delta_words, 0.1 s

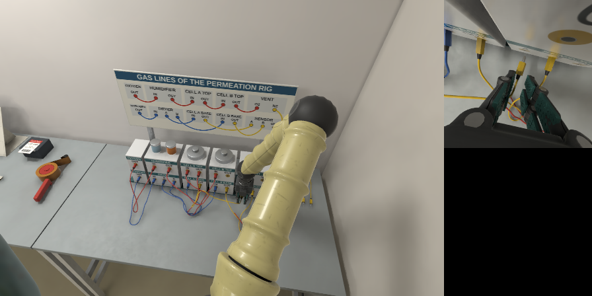R 128 1004 720, 0 100 9, 98 1 -19, 22. Camera 1945, 2 68 73, 100 -3 0

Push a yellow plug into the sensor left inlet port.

R right 4 up 9 near 33 tipnear 1 cw 11 close 1
